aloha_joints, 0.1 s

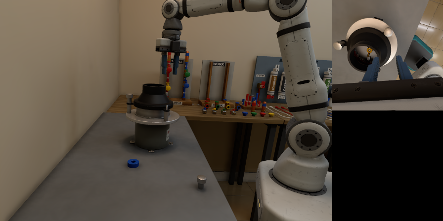R joints 8 13 85 0 83 38, 549 -70 1114, -1 1 -100, -73 -69 0, 36. Torso joints 393. Camera 268 748 1175, 32 -91 -25, -94 -34 6
[0.146, 0.218, 1.477, 0.008, 1.453, 0.665, 0.32, 0.393]

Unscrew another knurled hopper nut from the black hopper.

[0.196, 0.292, 1.464, 0.004, 1.384, 0.695, 0.32, 0.393]
